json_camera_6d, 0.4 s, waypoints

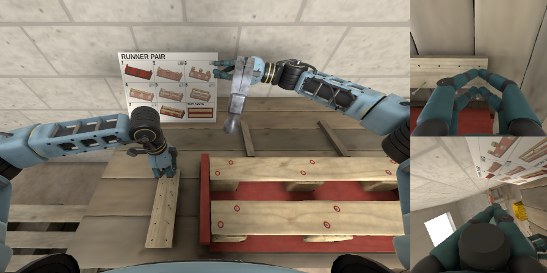R 52 -228 488, -97 -19 16, -8 84 53, 0, tips 19 22 128, 19 31 141, -19 11 140, -19 -12 140. L -126 114 511, 5 63 77, 0 -77 63, 0, tips 19 6 131, 19 -8 131, -19 -8 131, -19 8 131. Base. Head 0 50. Camera 490, 0 -63 -77
{"right": {"position": [0.052, -0.228, 0.488], "rotation": [0.235, -0.503, 0.831, -0.081, 0.842, 0.533], "gripper": 0.000, "thumb": [0.019, 0.022, 0.128], "index": [0.019, 0.031, 0.141], "middle": [-0.019, 0.011, 0.140], "ring": [-0.019, -0.012, 0.140]}, "left": {"position": [-0.126, 0.114, 0.511], "rotation": [-0.999, 0.031, 0.041, 0.002, -0.774, 0.634], "gripper": 0.000, "thumb": [0.019, 0.006, 0.131], "index": [0.019, -0.008, 0.131], "middle": [-0.019, -0.008, 0.131], "ring": [-0.019, 0.008, 0.131]}, "base": [0.000, 0.000, 0.000], "head": [0.002, 0.880]}

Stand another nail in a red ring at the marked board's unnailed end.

{"right": {"position": [0.052, -0.228, 0.487], "rotation": [0.236, -0.466, 0.853, -0.078, 0.866, 0.494], "gripper": 0.000, "thumb": [0.019, 0.056, 0.090], "index": [0.019, -0.029, 0.121], "middle": [-0.019, 0.003, 0.138], "ring": [-0.019, -0.012, 0.140]}, "left": {"position": [-0.153, 0.103, 0.498], "rotation": [-0.999, 0.031, 0.041, 0.002, -0.773, 0.634], "gripper": 0.000, "thumb": [0.019, 0.005, 0.131], "index": [0.019, -0.006, 0.130], "middle": [-0.019, -0.006, 0.131], "ring": [-0.019, 0.005, 0.130]}, "base": [0.000, 0.000, 0.000], "head": [0.000, 0.881]}
